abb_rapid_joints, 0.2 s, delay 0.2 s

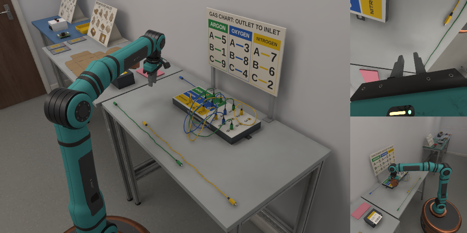R joints -30 3 90 11 87 -92, 588 351 1026, -9 17 -98, -86 -51 -1, 26. Base. Camera 20 -823 1717, 41 71 -57, 83 -55 -8
MoveAbsJ [-29.9,3.2,89.7,10.9,86.8,-91.5], vmax, fine, tool0;
g_MoveTo 26.3;
Set_base [0.0,0.0,0.0];

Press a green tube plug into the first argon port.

MoveAbsJ [-34.7,-2.5,101.7,32.9,72.2,-79.9], vmax, fine, tool0;
